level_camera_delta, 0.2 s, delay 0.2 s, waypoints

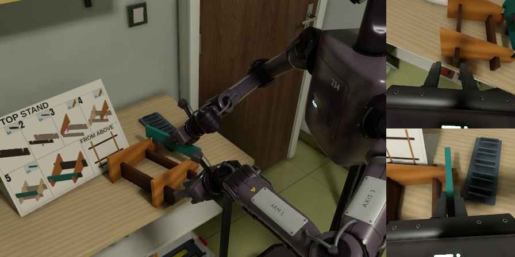R -74 810 1038, -60 68 42, 58 0 82, 12. L -28 796 779, -63 65 42, 56 0 83, 36. Base. Camera 904, 0 59 81, 100 0 0

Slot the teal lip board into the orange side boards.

R500504500500499500488 L500500501 B500499500
